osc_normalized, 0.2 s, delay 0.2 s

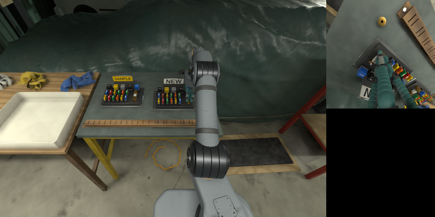R 702 5 62, 0 0 -100, -100 7 0, 14. Base. Head 0 49. Camera 16 168 755, 66 0 -75, 0 -100 0

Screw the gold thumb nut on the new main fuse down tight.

[-0.003, 0.003, 0.000, -0.003, -0.008, -0.713, 0.78, 0.000, 0.000, 0.000, 0.000, 0.000]
